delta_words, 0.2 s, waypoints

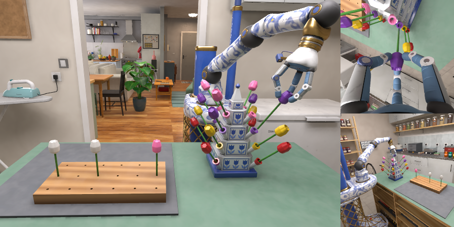R 365 132 657, -32 95 -6, 94 30 -16, 27, tips 0 -21 146, 18 10 146, -19 11 146. Base. Camera 452, 0 28 96, 100 -1 0

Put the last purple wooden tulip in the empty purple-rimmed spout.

R left 2 down 13 away 3 tipaway 3 cw 1 tipleft 2 close 15t500508497i491495496m508494496 B500500500
